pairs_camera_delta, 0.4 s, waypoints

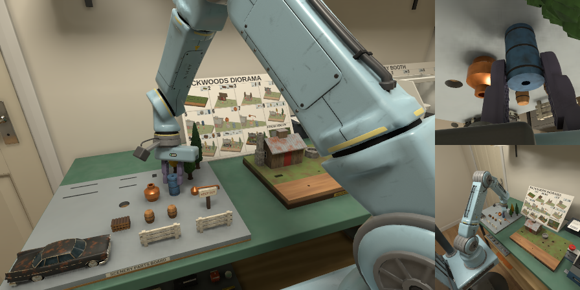R -128 87 603, -1 98 19, 97 6 -22, 27. Base. Camera 370, -3 -92 -39

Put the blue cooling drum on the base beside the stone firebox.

position x=+0 y=-7 z=-3 grip=-4
